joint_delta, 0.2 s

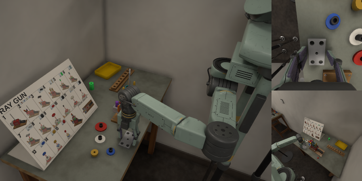R joints -102 95 92 121 86 86 67, 536 279 794, -1 0 -100, 100 8 -1, 63. Torso joints 613. Base. Camera 244 870 1571, 33 -72 -61, -89 -45 6

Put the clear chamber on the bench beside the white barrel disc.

R497525459496458523504500 B500500500
